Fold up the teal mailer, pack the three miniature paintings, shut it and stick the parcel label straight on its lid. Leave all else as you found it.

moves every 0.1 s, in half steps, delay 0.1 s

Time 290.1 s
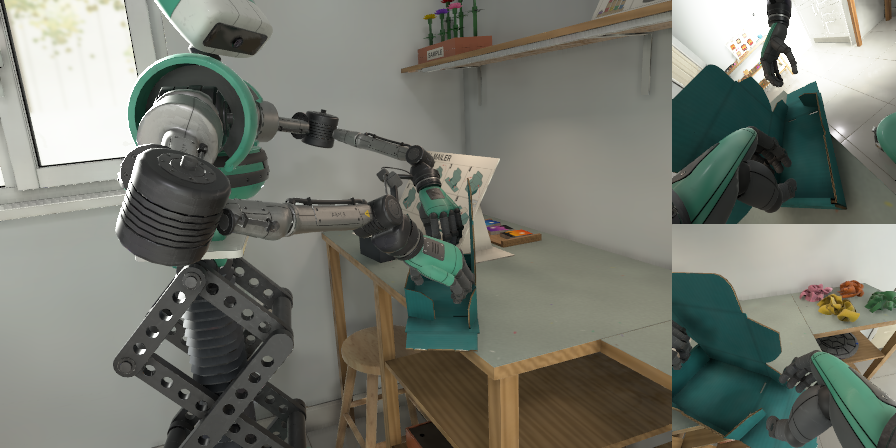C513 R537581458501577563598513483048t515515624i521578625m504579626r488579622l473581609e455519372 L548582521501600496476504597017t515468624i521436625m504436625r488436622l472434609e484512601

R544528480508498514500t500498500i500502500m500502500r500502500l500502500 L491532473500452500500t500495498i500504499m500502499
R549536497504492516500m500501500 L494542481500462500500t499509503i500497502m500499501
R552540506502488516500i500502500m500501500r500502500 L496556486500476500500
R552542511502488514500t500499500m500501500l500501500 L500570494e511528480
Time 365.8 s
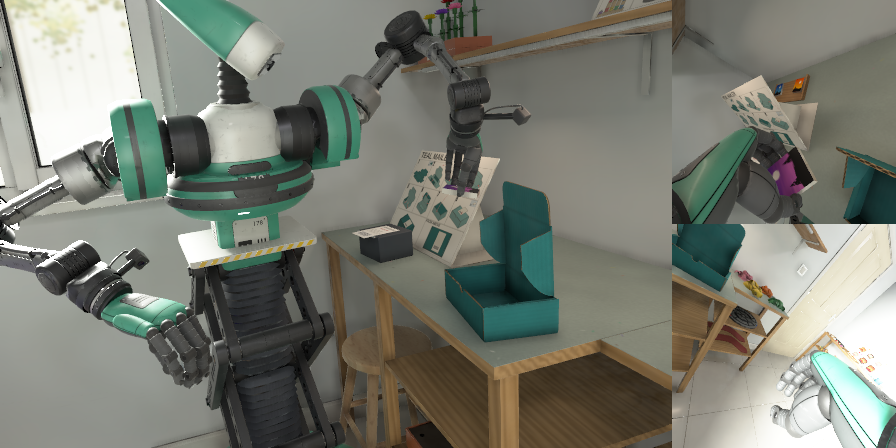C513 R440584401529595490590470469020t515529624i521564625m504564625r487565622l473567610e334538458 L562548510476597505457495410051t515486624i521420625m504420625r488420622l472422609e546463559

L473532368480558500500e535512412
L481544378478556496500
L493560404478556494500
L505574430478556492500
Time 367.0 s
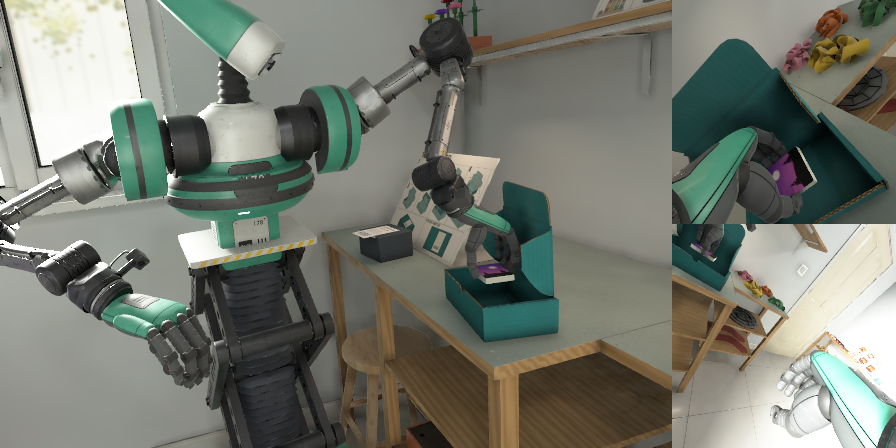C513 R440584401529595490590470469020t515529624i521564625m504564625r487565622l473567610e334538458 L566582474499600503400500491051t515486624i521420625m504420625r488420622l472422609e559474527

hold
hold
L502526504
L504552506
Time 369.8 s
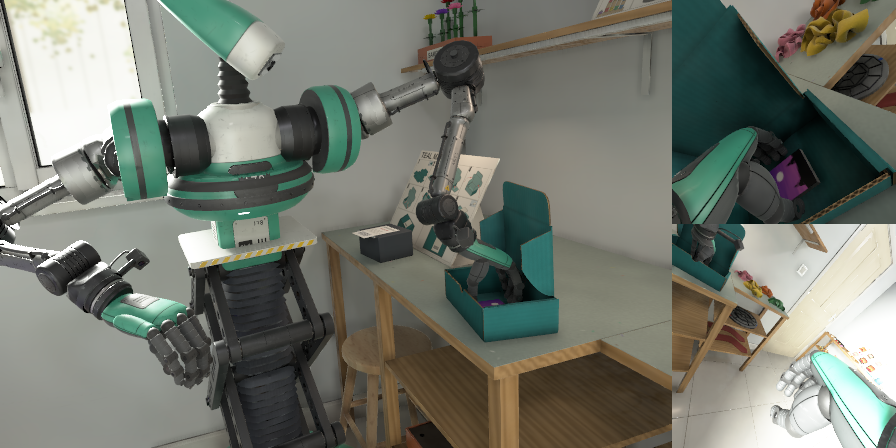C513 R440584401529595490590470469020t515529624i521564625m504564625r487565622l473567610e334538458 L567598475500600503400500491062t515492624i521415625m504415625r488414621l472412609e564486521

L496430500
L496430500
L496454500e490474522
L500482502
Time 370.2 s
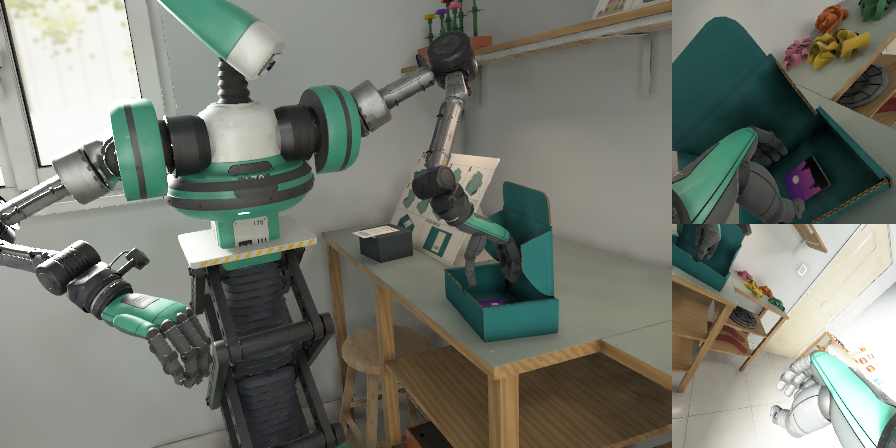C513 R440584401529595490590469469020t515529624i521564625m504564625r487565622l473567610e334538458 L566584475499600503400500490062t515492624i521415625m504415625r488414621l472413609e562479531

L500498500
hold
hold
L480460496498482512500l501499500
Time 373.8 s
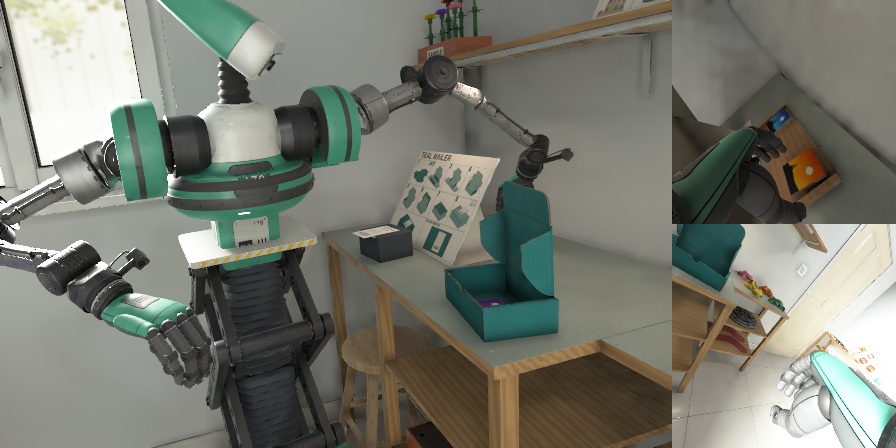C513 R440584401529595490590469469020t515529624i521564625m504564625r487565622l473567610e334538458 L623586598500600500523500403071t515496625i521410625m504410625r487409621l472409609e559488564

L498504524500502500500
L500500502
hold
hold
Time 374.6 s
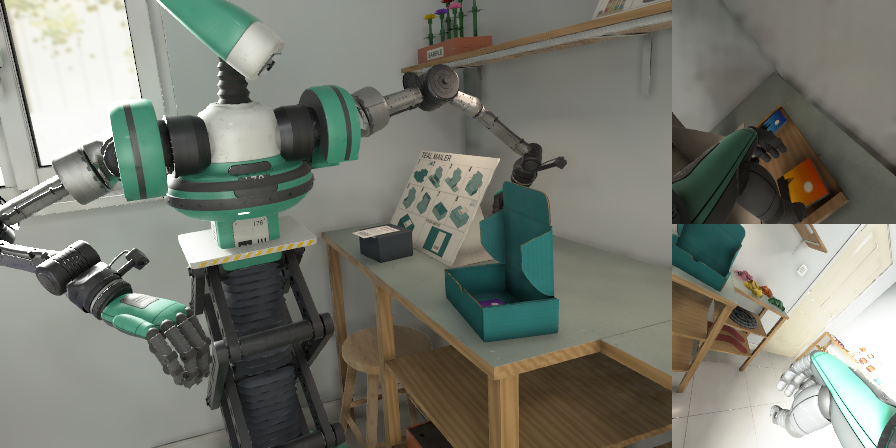C513 R440584401529595490590470469020t515529624i521564625m504564625r487565622l473567610e334538458 L622594603500600500521500402071t515496625i521410625m504410625r487409621l472409609e560495565

L500524500
L500522502
L500514504
L498514504
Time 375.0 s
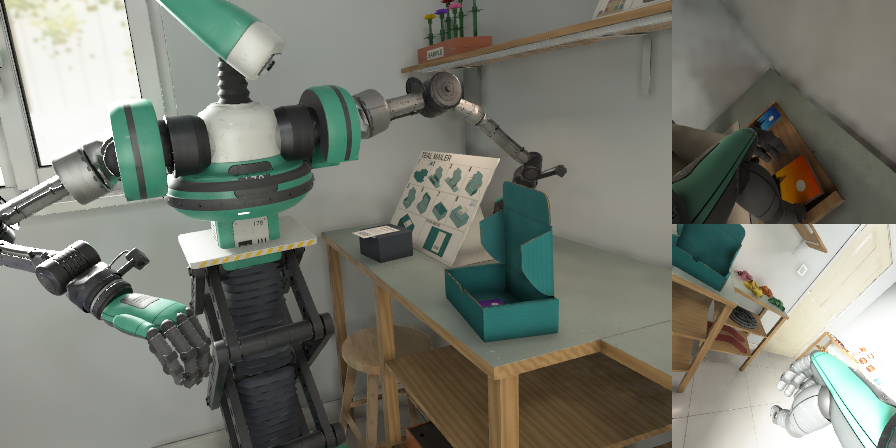C513 R440584401529595490590469469020t515529624i521564625m504564625r487565622l473567610e334538458 L622597604501600500521500402073t514498624i521410625m504410625r487409621l472409609e561497565

L498514506
L498516508t501497500
L498518508
L496518508t501493501
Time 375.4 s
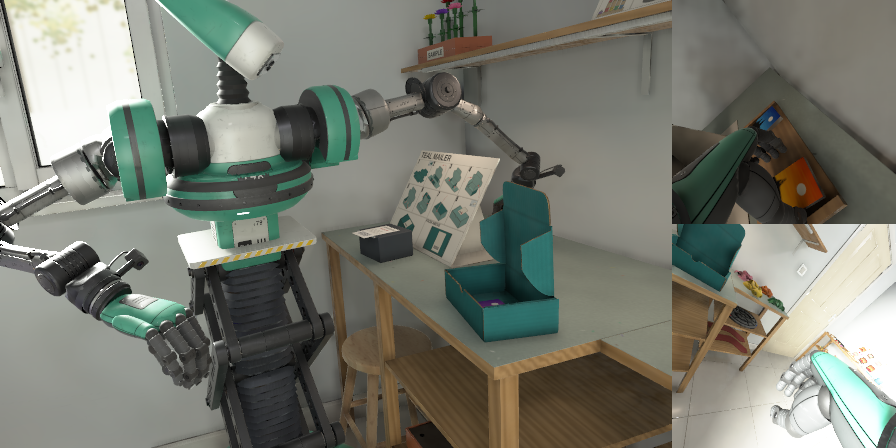C513 R440584401529595490590469469020t515529624i521564625m504564625r487565622l473567610e334538458 L622598605501600499521498402077t514502624i521410625m504410625r487409621l472409609e561498565

L496518508t502492501
Lt502490501
Lt502488501
Lt502486501
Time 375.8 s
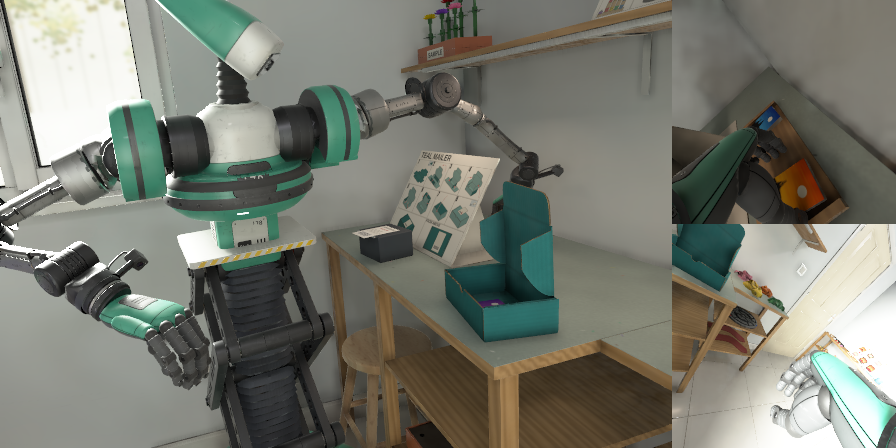C513 R440584401529595490590469469020t515529624i521564625m504564625r487565622l473567610e334538458 L622598605502600498521497402079t514504624i521410625m504410625r487409621l472409609e561498566

Lt502485501
L498512500t502483501
L500504496t502482501
L500502496t502482500
L498504504t502485500
L496502510t501492500
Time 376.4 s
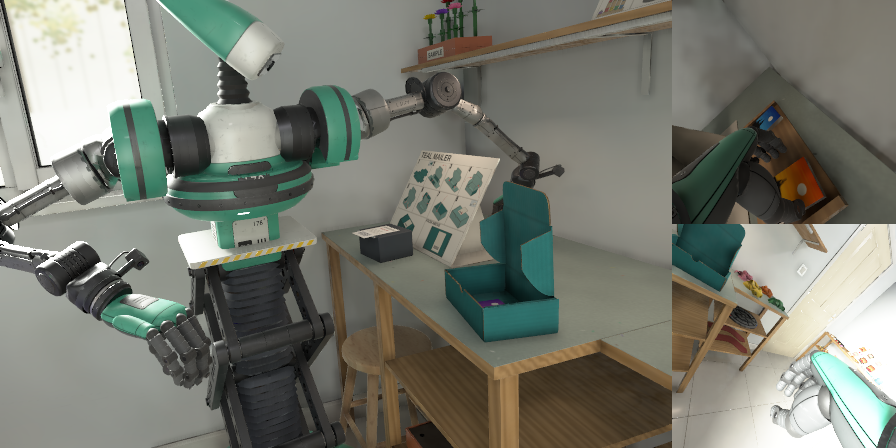C513 R440584401529595490590469469020t515529624i521564625m504564625r487565622l473567610e334538458 L622598605501600499521498402066t515491624i521410625m504410625r487409621l472409609e561497566

L496502514t501495500
L496506510t501498500
L500514502t501500500
L500516496t500502500
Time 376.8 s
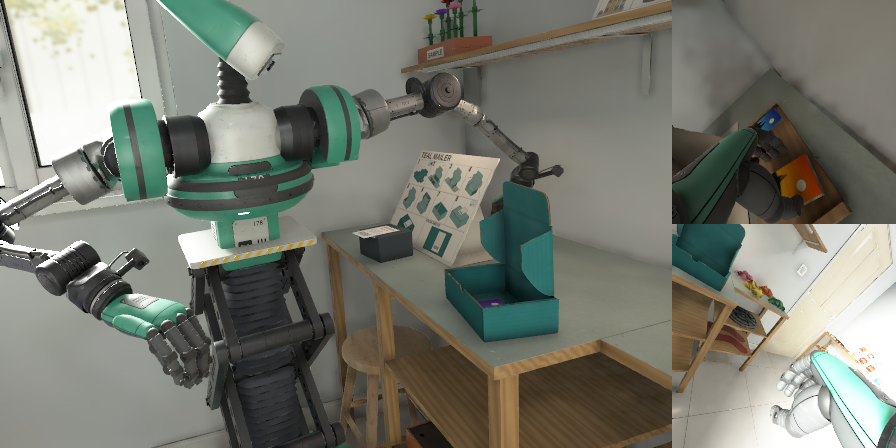C513 R440584401529595490590469469020t515529624i521564625m504564625r487565622l473567610e334538458 L622598607500600499521499402063t516488624i521410625m504410625r487409621l472409609e561498566

L500516494t500503501
Lt500505501
Lt500507501
Lt500508500
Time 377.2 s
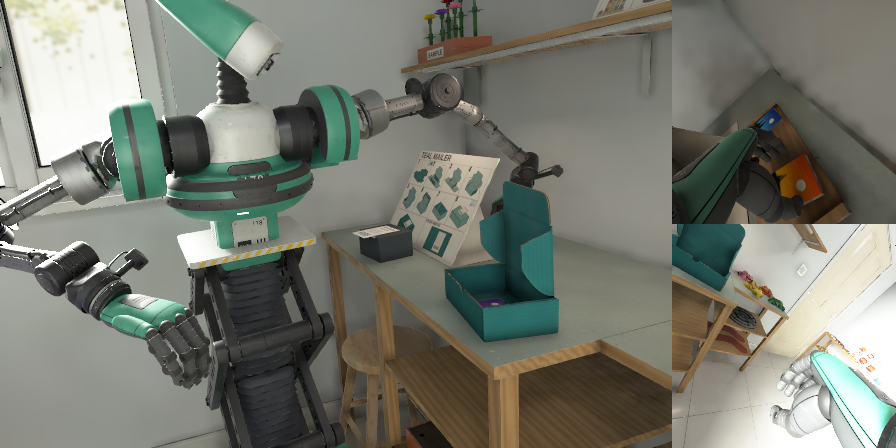C513 R440584401529595490590469469020t515529624i521564625m504564625r487565622l473567610e334538458 L622598606501600499521499402064t516489625i521410625m504410625r487409621l472409609e561498566

Lt500509500
L498510498t500508500i500502500m500501500r500502500l501500500
L498498504t500508500l501500500
L500492500t500501500i500501500r500503500l500502500
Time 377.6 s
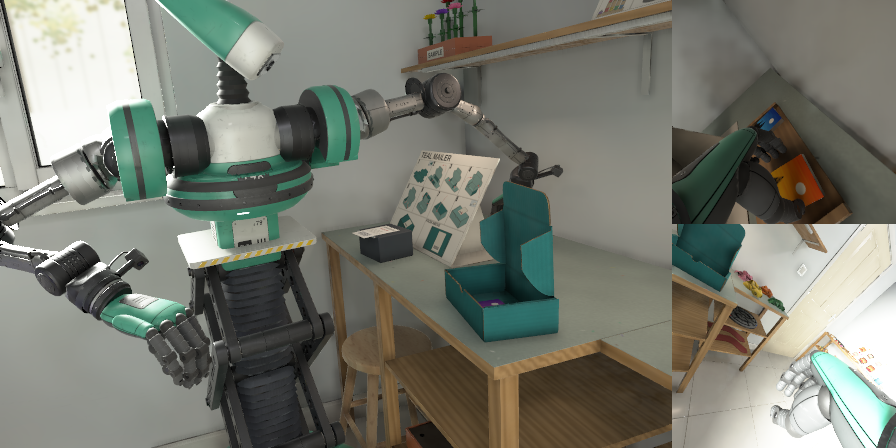C513 R440584401529595490590469469020t515529624i521564625m504564625r487565622l473567610e334538458 L622598607501600499521499402070t515496625i521411625m504411625r488411621l473409609e561497566

L504492484t500491500i500502500m500501500
L504500476t500484500i500505501m500503500l499501500
L502508486t500481498i500509500m500504499r500501500
L500514496t500503500i500501500m500501500
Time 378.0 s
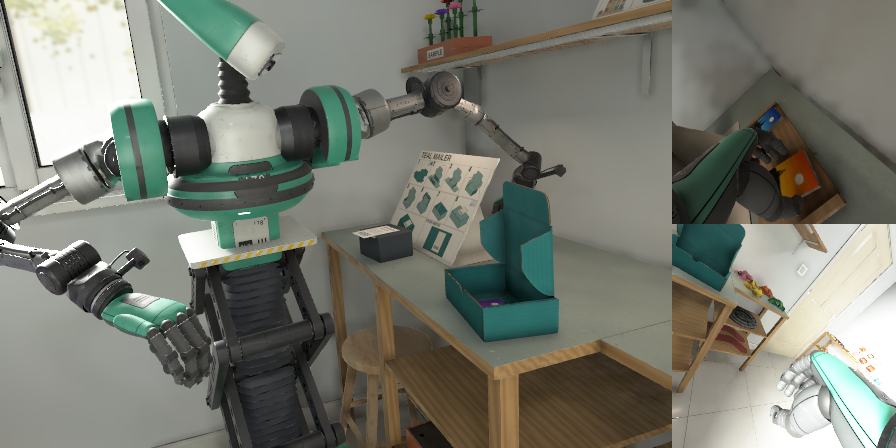C513 R440584401529595490590469469020t515529624i521564625m504564625r487565622l473567610e334538458 L622598604500600500521500402052t515482624i521417626m504414625r488413621l472411609e561497565

L500514500t500511500
L498514500t500514501i500496500m500500501
Lt500507500
Lt500501500i500499500
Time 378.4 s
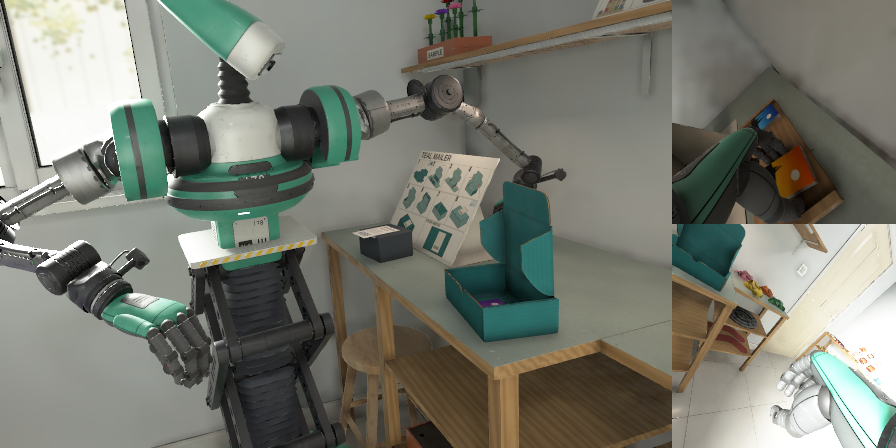C513 R440584401529595490590470469020t515529624i521564625m504564625r487565622l473567610e334538458 L622600604500600500521500402064t515493625i521414626m504414625r488413621l472411609e561499565

L500500500t500500499
Lt500495500i500503500m500501500
Lt500498500i500502500m500503500r500503500l500504500
Lt500495500i500507500m500505500r500509500l500506500
Lt500496500i500505500r500505500l500506500
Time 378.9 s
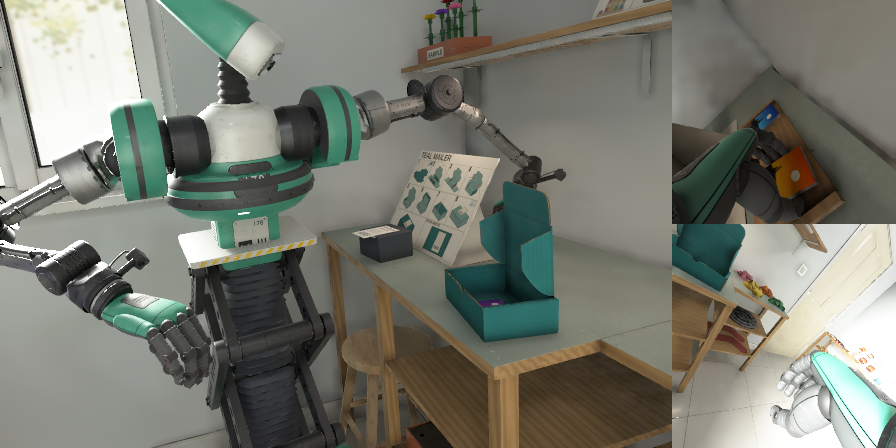C513 R440584401529595490590469469020t515529624i521564625m504564625r487565622l473567610e334538458 L622600604500600500521500402059t515490624i521417626m504416626r488417622l472415609e561499565

Lt500496500i500505500m500505500r500505500l500506500
Lt500501500i500501500m500505500r500504500
Lm500506500r500501500
Lt500493500i500503500m500500499l500502500
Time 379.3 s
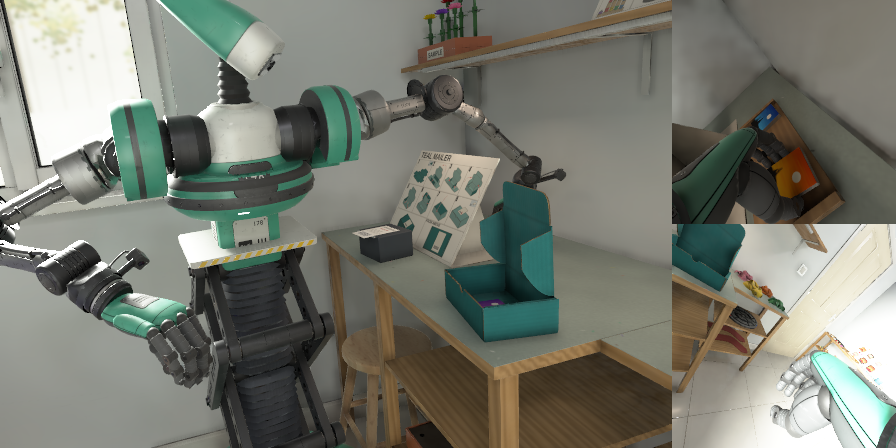C513 R440584401529595490590469469020t515529624i521564625m504564625r487565622l473567610e334538458 L622600604500600500521500402055t516490624i521420626m504421626r487421622l472421609e561499565

Lt500485499i500506499m500502499r500502500
Lt500481498i500509499m500503499
L500490500m500505499
L500480500t501482498i500511499m500507499l500502500
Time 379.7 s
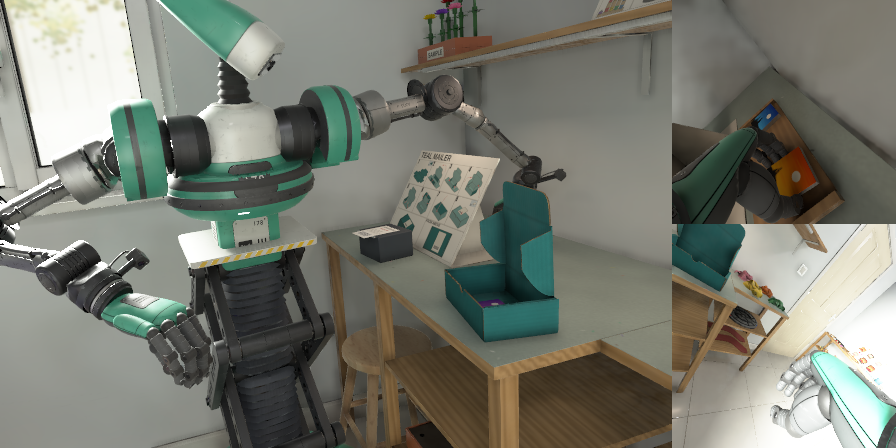C513 R440584401529595490590470469020t515529624i521564625m504564625r487565622l473567610e334538458 L622600604500600500521500402051t516487625i521421625m504420625r487420622l472422609e561499565

L500464500r500503499
L500454500m500506499
L500442500t500482497
L500442500
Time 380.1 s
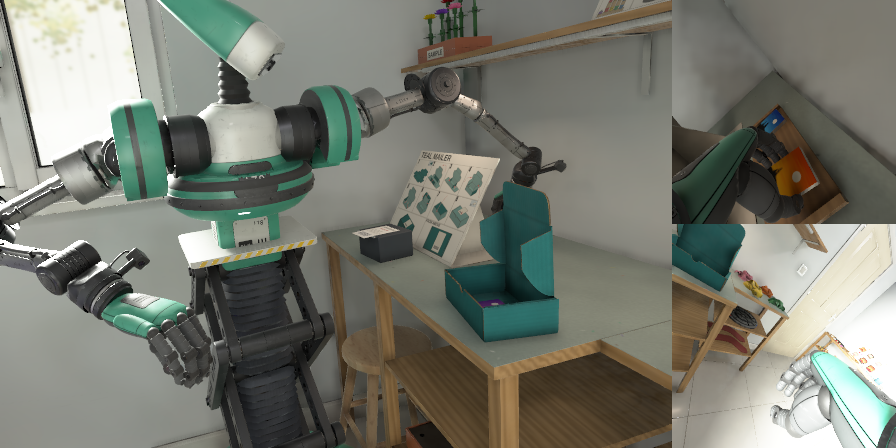C513 R440584401529595490590470469020t515529624i521564625m504564625r487565622l473567610e334538458 L622591604500600500521500402051t516487625i521421626m504421625r487421621l472424609e560492566

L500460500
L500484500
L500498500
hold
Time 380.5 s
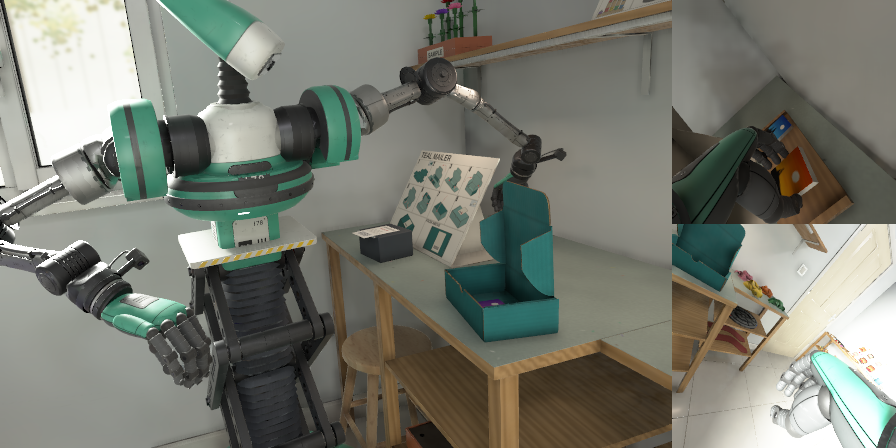C513 R440584401529595490590470469020t515529624i521564625m504564625r487565622l473567610e334538458 L622586604500600500521500402049t515486624i522420626m504423625r487423621l472424609e558489566

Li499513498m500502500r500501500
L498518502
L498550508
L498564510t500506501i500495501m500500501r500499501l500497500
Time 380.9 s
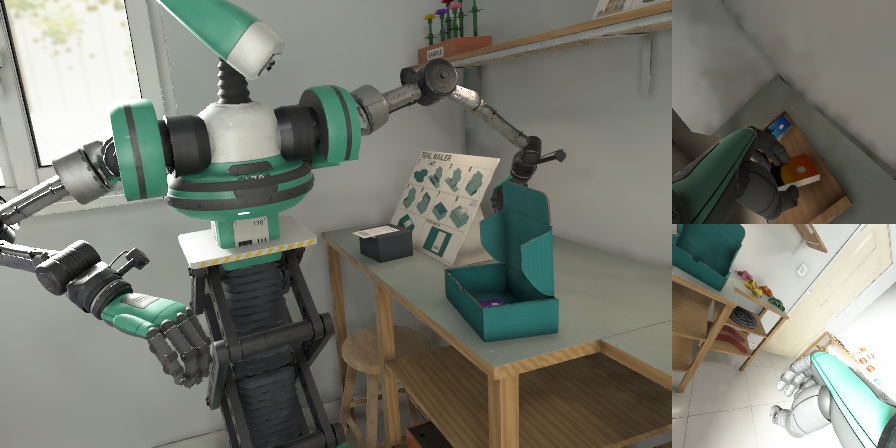C513 R440584401529595490590469469020t515529624i521564625m504564625r487565622l473567610e334538458 L622590604500600500521500402028t516471622i521432624m504424625r487424621l472424609e559492566

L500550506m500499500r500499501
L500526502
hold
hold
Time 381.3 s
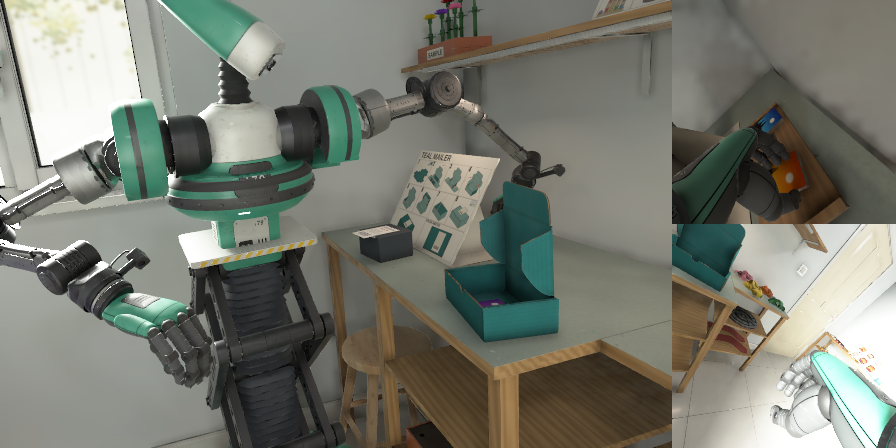C513 R440584401529595490590470469020t515529624i521564625m504564625r487565622l473567610e334538458 L622597605500600500521500402043t515482624i521425625m504424625r487423622l472422609e561497566

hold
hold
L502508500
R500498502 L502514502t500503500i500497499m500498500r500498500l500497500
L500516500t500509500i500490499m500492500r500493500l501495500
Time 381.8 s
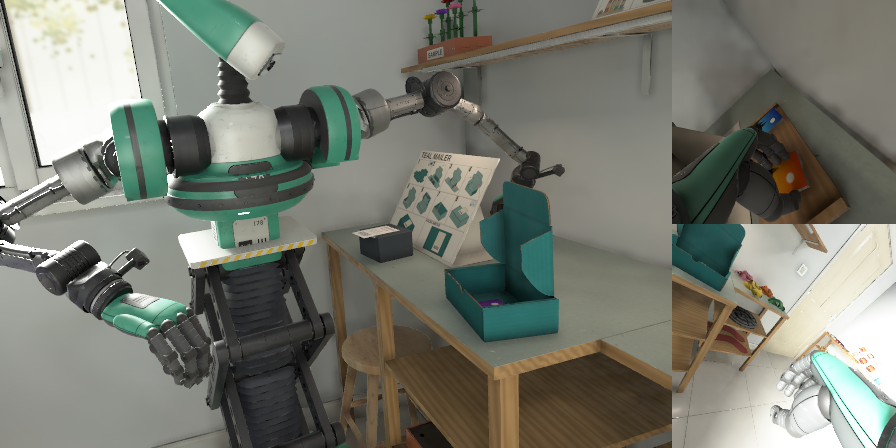C513 R440584401529595490590469469020t515529624i521564625m504564625r487565622l473567610e334538458 L622597605500600500522500402043t515482624i521425625m504423625r487423622l472421609e561498566

Lt500509500i501486500m500491500r500492500l501494500
Li501485501m500490501
Li501486500m500491501
Li500496500m500492502l500499500
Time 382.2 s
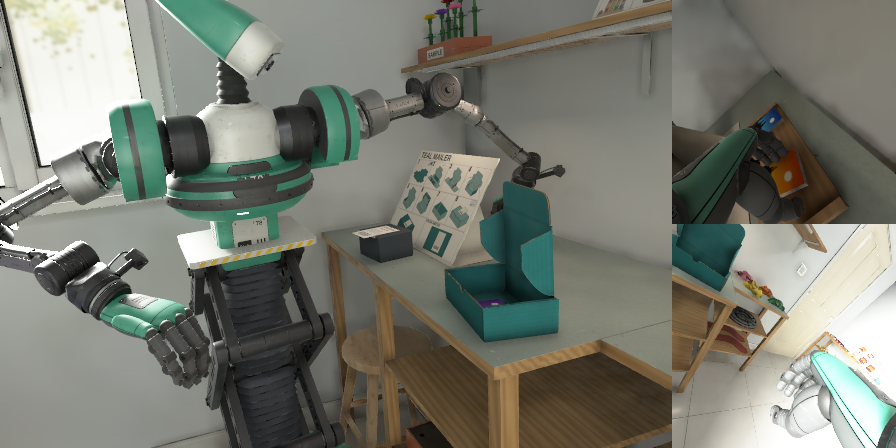C513 R440584401529595490590469469020t515529624i521564625m504564625r487565622l473567610e334538458 L622598605500600501521501402059t515491624i521414625m504418624r487415622l473415609e561498565

L500512500i500504500m500490502l500498500
L500516500496500502500m500489503
L500520500496500504500i500504500m500489503
L500522500m500488503
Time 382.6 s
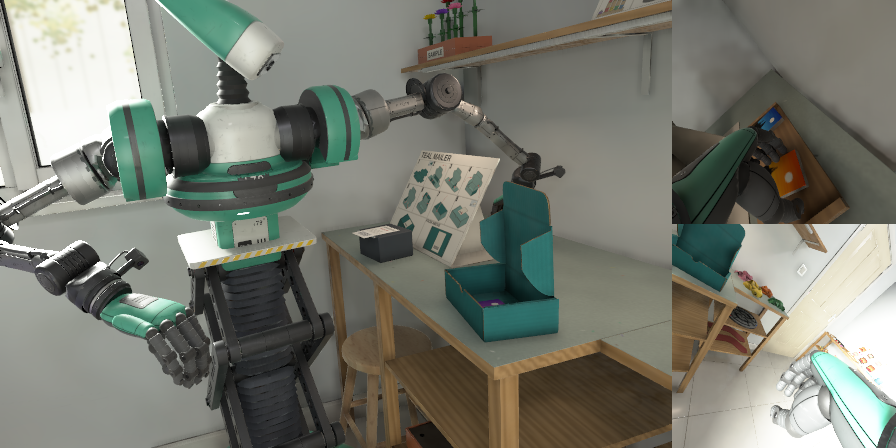C513 R440584401529595490590469469020t515529624i521564625m504564625r487565622l473567610e334538458 L622598605499600501522501402061t515492624i521413625m504418623r487415622l473413609e561499565

Lm500487504
Lm500486504
Lm500485504
hold
Lm500484504
R506496504 L500522502m500483504
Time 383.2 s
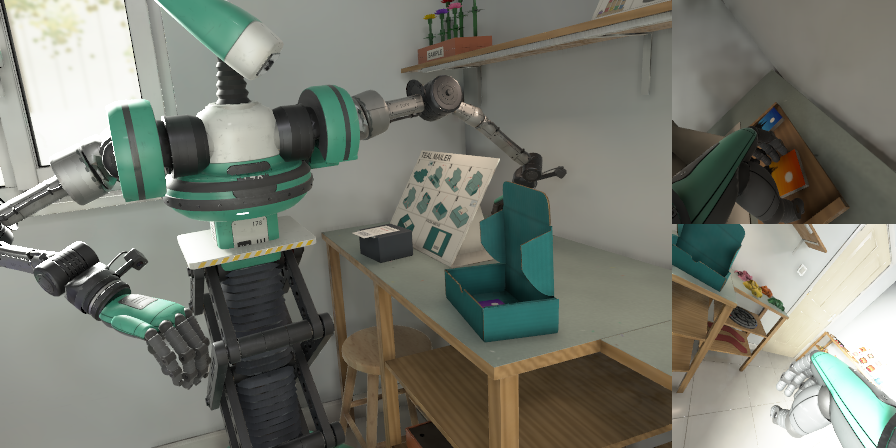C513 R439584401529595490590469469020t515529624i521564625m504564625r487565622l473567610e334538458 L622598605498600501522502402061t515492624i521414625m504418624r487415622l473413609e561500565

R508494504
R510494504 Lm500482504
hold
Lm500486502
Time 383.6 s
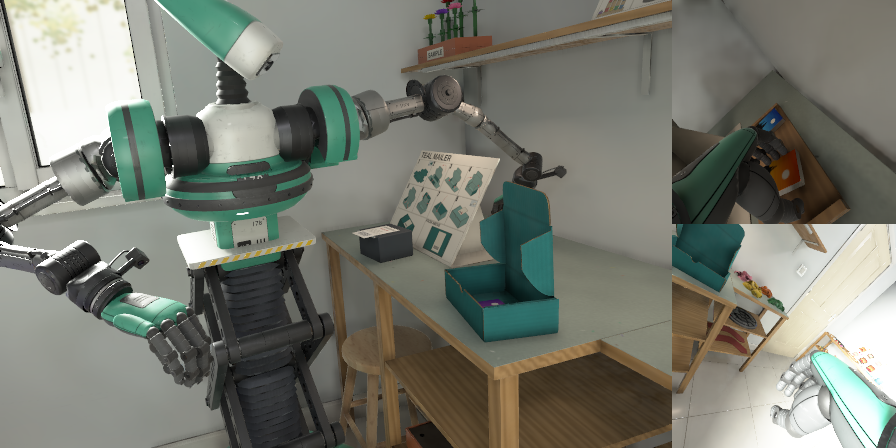C513 R441584401529595490590469469020t515529624i521564625m504564625r487565622l473567610e335539458 L622599606498600501522502402068t515492624i521414625m504402628r487414621l473413609e562501565

Lm500508499
hold
Lm501512499
Lm501514498
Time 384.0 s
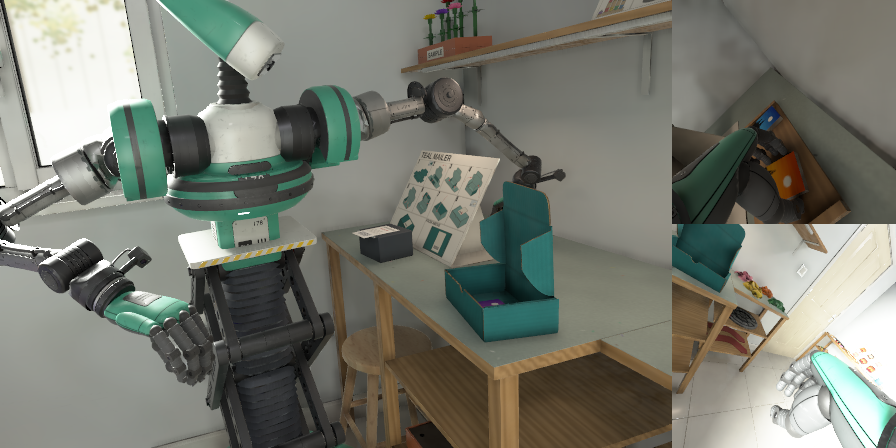C513 R441584402529595490590469469020t515529624i521564625m504564625r487565622l473567610e335539458 L622600606498600501522501402068t515492624i521414625m504404627r487414622l473413609e562501565

L500502498498506500500m501515498
L496496500498516500500m500513498
L488490502498522500500
L482492502m500498500
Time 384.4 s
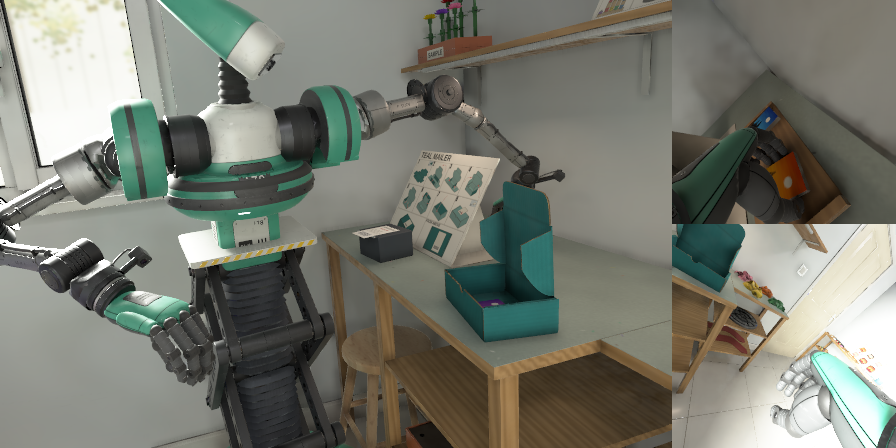C513 R441584402529595490590470469020t515529624i521564625m504564625r487565622l473567610e335539458 L621600606498600500513500401059t515491624i521414625m504420624r487414622l473413609e561497566

L482498500m500495501
L490508500m500495501
L498510500
hold
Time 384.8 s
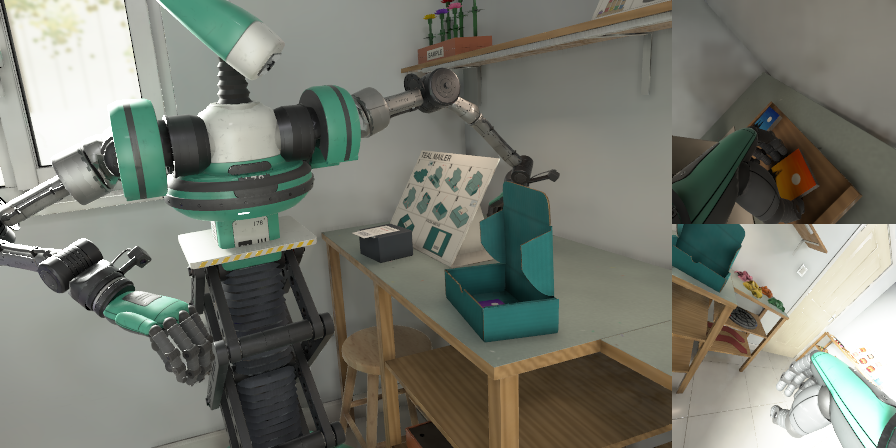C513 R441584402529595490590469469020t515529624i521564625m504564625r487565622l473567610e335539458 L619600606498600500511500401062t515492624i521414625m504416625r487414622l473413609e560495566

hold
Lt500497500i500503500m500501500r500502500l500502500
L500502500500502500500t500494500i500506500m500505500r500505500l500505500
Ll499505500
Lt500495500i500506500m500505500r500505500l499505500
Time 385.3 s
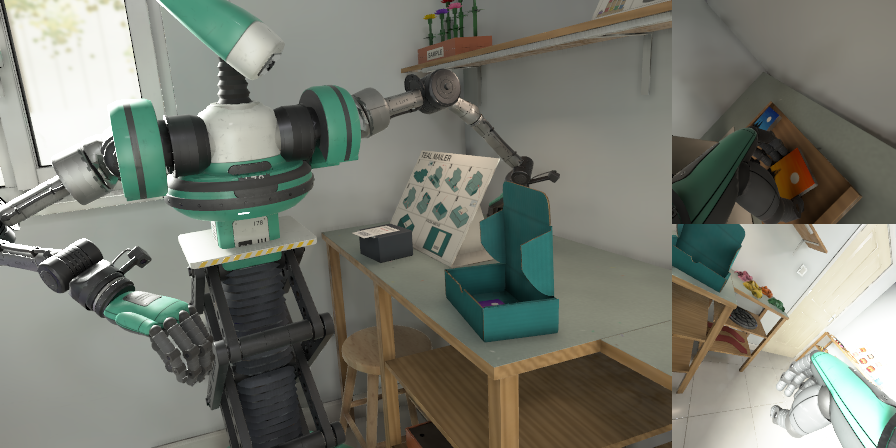C513 R441584402529595490590469469020t515529624i521564625m504564625r487565622l473567610e335539458 L619600606498600500511500401058t515489624i521416625m504417625r487416622l473415609e560495566

Lt500501500i500506500m500499500r500505500l500504500
Lm500499500
Lt500498500i500501500m500501500r500501500l500502500
Lt500490499i500503500m500503500r500501500
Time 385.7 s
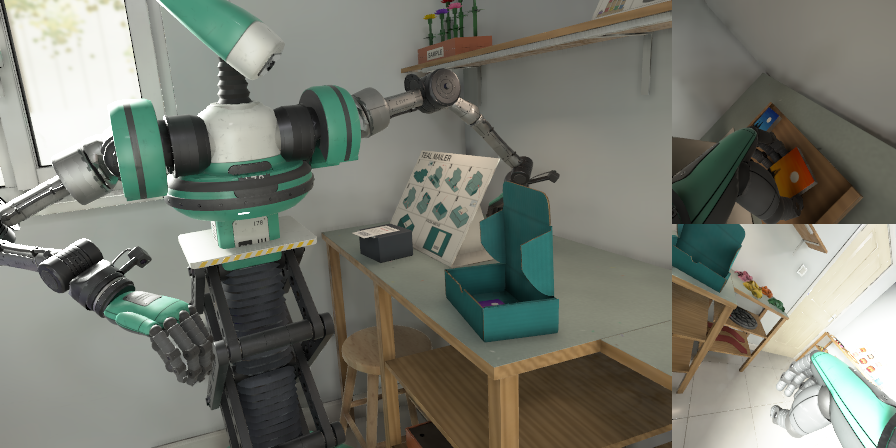C513 R441584402529595490590469469020t515529624i521564625m504564625r487565622l473567610e335539458 L619600606498600500510500401055t516489624i521420625m504418625r487421622l473421609e560495566

Lt500483499i500506500m500504500r500502499
Lt500481498i500509500m500504500
Lt500483498m500505499
L500494500t500483497i500512499m500507499l500502500
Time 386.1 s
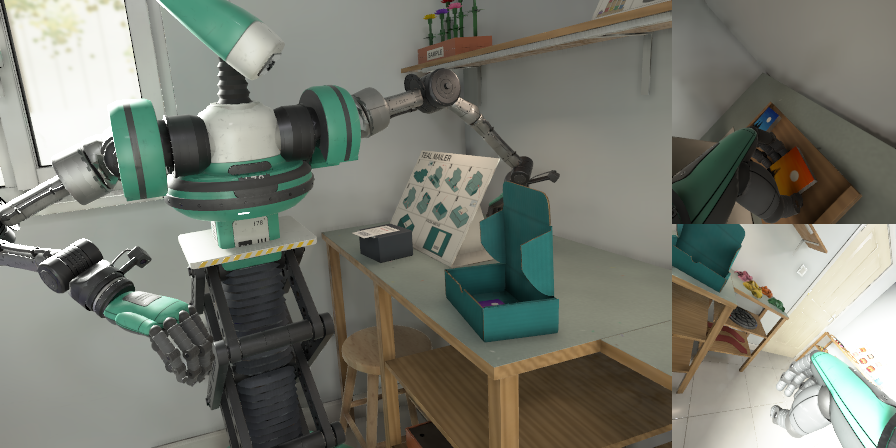C513 R441584402529595490590469469020t515529624i521564625m504564625r487565622l473567610e335539458 L619600606498600500510500401052t516486624i521419625m504419625r487420622l472422609e560495566

L500480500
L500458500i499511499
L500440500
L500450500
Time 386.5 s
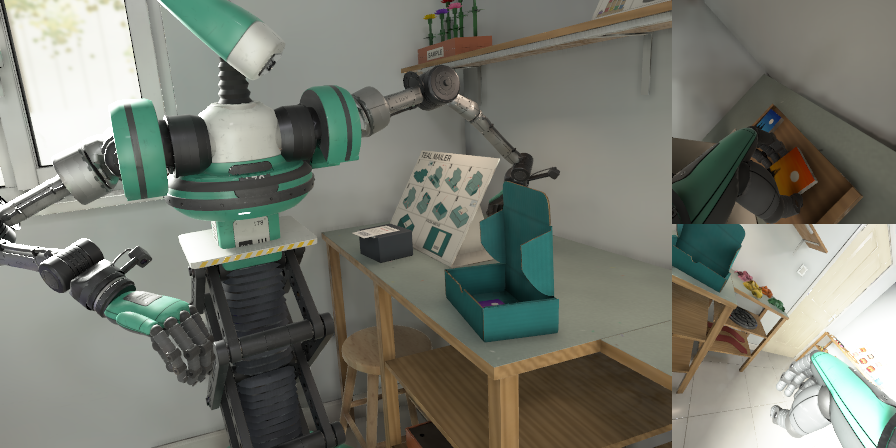C513 R441583402529595490590470469020t515529624i521564625m504564625r487565622l473567610e335539458 L619597606498600500510500401051t516486624i521420626m504420625r487421621l472424609e559492566

L500476500
hold
hold
hold
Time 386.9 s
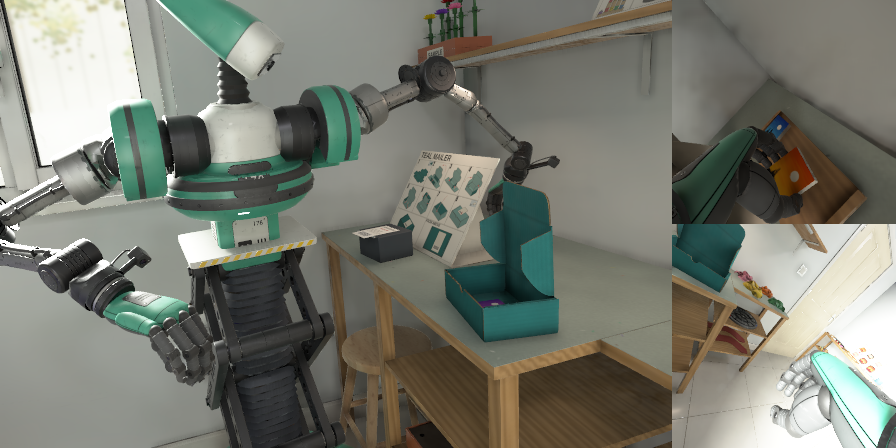C513 R441584402529595490590469469020t515529624i521564625m504564625r487565622l473567610e335539458 L619590606498600500510500401051t516486624i521420626m504420625r487421621l472424609e558487566

L504482458500492498500
L511464414500484498500
L517454386502482498500
L517456382504482500500t499482497i500510499
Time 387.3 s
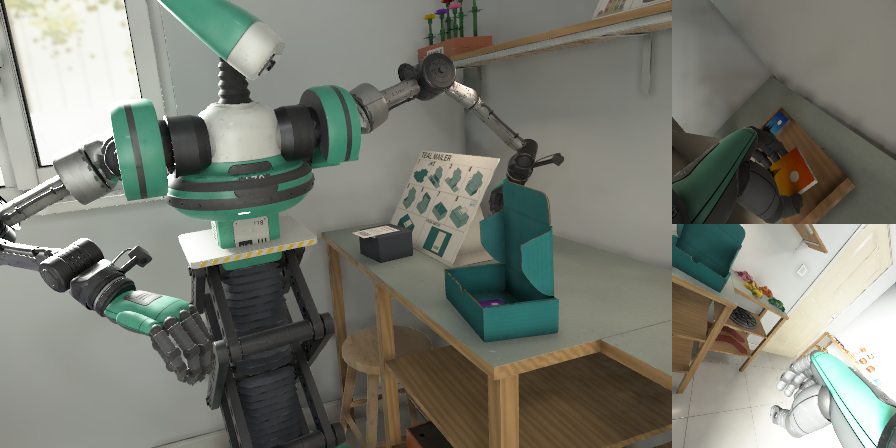C513 R441583402529595490590469469020t515529624i521564625m504564625r487565622l473567610e335539458 L620587598499600500515500401051t516486624i521420626m504420625r487421621l472424609e558485565

L521458374506480500500
L523460370508482502500
L525462368510488506500
L519462372510496510500
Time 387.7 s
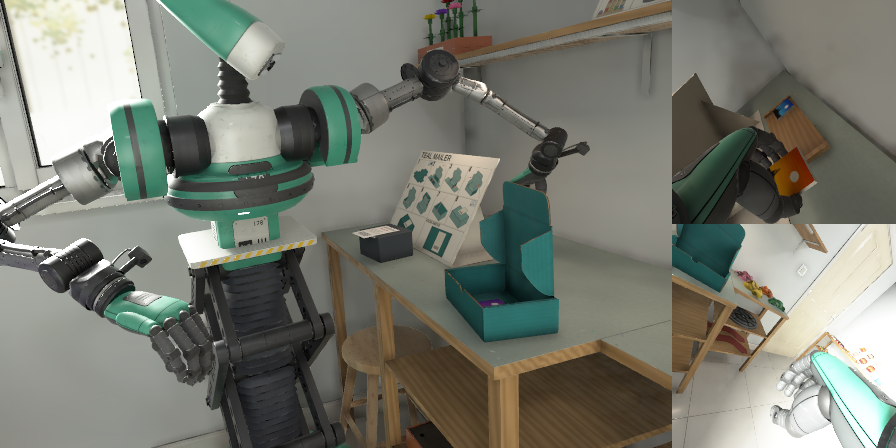C513 R441583402529595490590470469020t515529624i521564625m504564625r487565622l473567610e335539458 L624579574499600504528504404051t515486624i521420626m504420625r487421621l472424609e560486560

L483462384508504514500
L443460397504514514500
L415454405498522514500
L407446411492526514500
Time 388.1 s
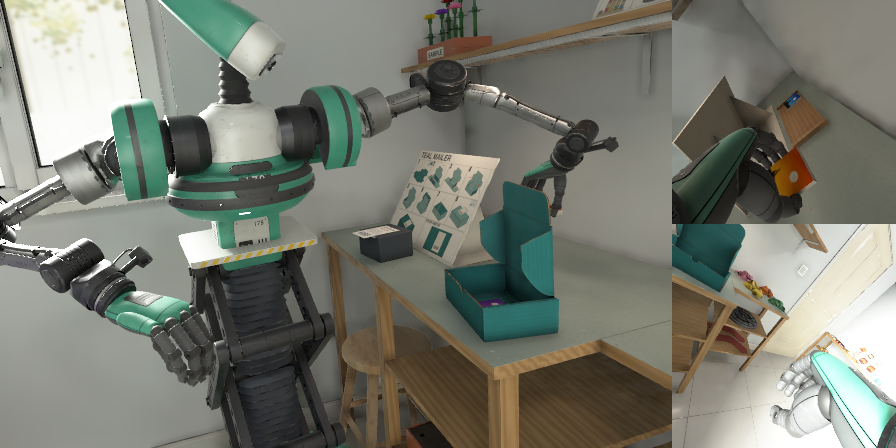C513 R441584401529595490590470469020t515529624i521564625m504564625r487565622l473567610e335539458 L621571551491599510525512404051t515486624i521420626m504420625r487421621l472424609e563491557

L401444421486532512500
L395442433484536510500
L386442455486534510500
L378442473488530510500
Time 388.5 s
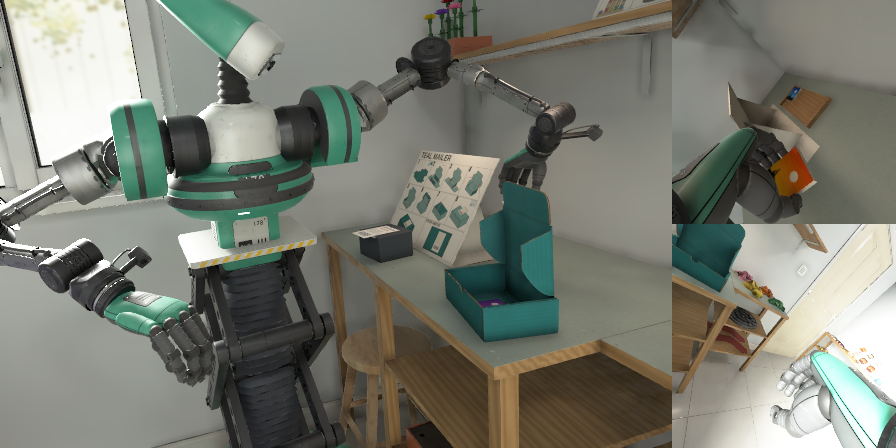C513 R441584401529595490590470469020t515529624i521564625m504564625r487565622l473567610e335539458 L602560534486599505504506400051t515486624i521420626m504420625r487421621l472424609e556476560

L372446477492528510500
L372454469494528510500
L387470441496534512500
L403484415496542514500
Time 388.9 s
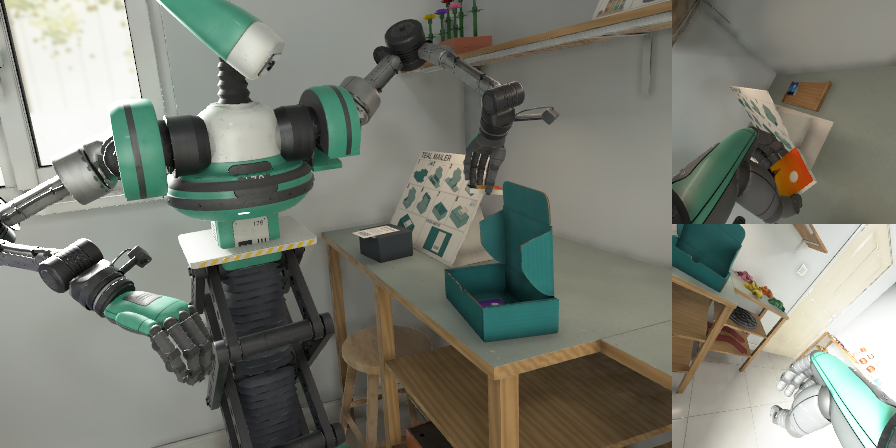C513 R441583402529595490590469469020t515529624i521564625m504564625r487565622l473567610e335539458 L574549527481598503480499402051t515486624i521420626m504420625r487421621l472424609e542465568

L427498389494548514500e543512452
L447508375490552512500e541498422
L461518368486554508500e539496408
L467524368484556506500e535504408
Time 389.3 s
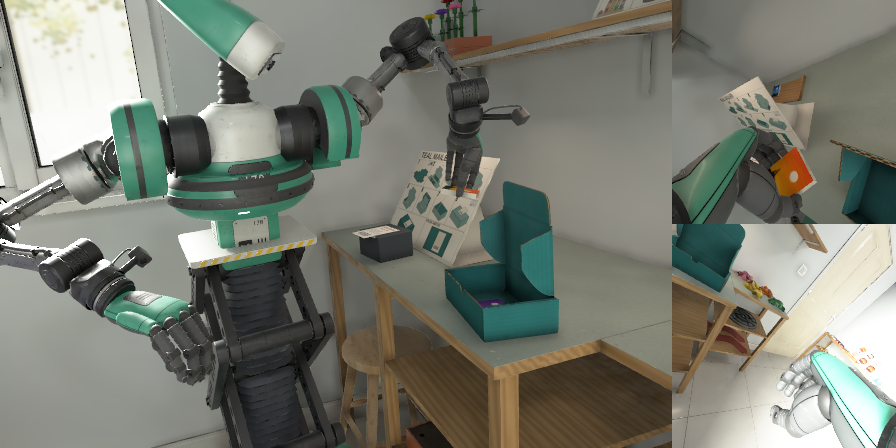C513 R441584402529595490590470469020t515529624i521564625m504564625r487565622l473567610e335539458 L561549505476597506449492414051t515486624i521420626m504420625r487421621l472424609e550465554

L475532374480554502500e531512418
L483544386478554498500e529520428
L495558410478554494500e525522446
L505572436480554490500
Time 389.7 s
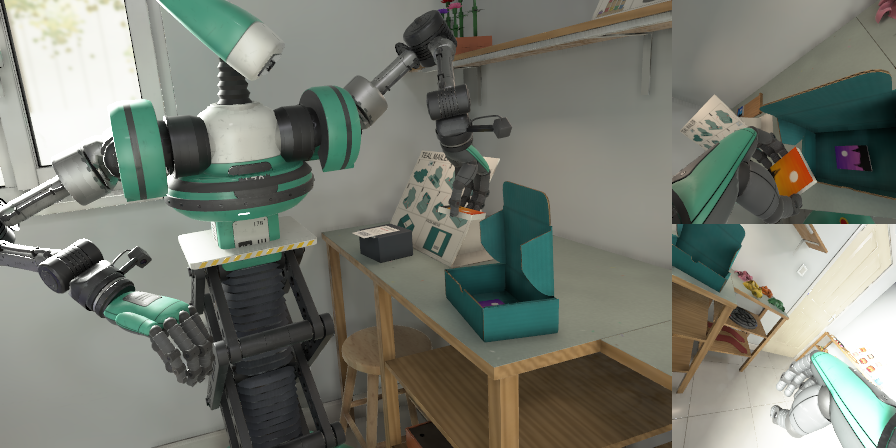C513 R441584401529595490590470469020t515529624i521564625m504564625r487565622l473567610e335539458 L556556481478597504422484440051t515486624i521420626m504420625r487421621l472424609e556468538

L518588464482554486500
L528596484486554484500
L538592500494552478500
L540578508502546474500
